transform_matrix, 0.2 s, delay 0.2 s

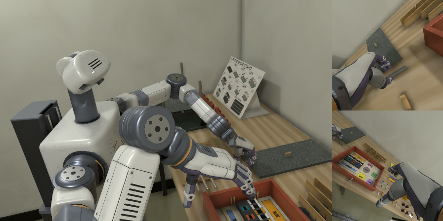R 411 -325 1184, 5 3 -100, 95 29 6, 96, tips 15 -12 123, 21 106 124, 4 106 125, -13 107 122, -28 104 102. L 579 213 847, -1 0 -100, -98 -21 0, 25, tips 15 -27 124, 24 -67 125, 6 -67 125, -10 -41 66, -22 -39 59. Base. Camera 379 -746 1572, -10 90 -42, 99 5 -11
right matrix: -0.293 0.954 0.055 0.411 0.956 0.292 0.032 -0.325 0.015 0.062 -0.998 1.184; gripper: 0.096; thumb: 0.015 -0.012 0.123; index: 0.021 0.106 0.124; middle: 0.004 0.106 0.125; ring: -0.013 0.107 0.122; little: -0.028 0.104 0.102
left matrix: 0.213 -0.977 -0.005 0.579 -0.977 -0.213 0.001 0.213 -0.002 0.005 -1.000 0.847; gripper: 0.025; thumb: 0.015 -0.027 0.124; index: 0.024 -0.067 0.125; middle: 0.006 -0.067 0.125; ring: -0.010 -0.041 0.066; little: -0.022 -0.039 0.059
base: 0.000 0.000 0.000

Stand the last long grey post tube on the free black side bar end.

right matrix: -0.293 0.954 0.054 0.411 0.956 0.292 0.032 -0.325 0.015 0.062 -0.998 1.184
left matrix: 0.214 -0.977 0.003 0.582 -0.977 -0.214 -0.004 0.201 0.004 -0.002 -1.000 0.835; little: -0.021 -0.039 0.059
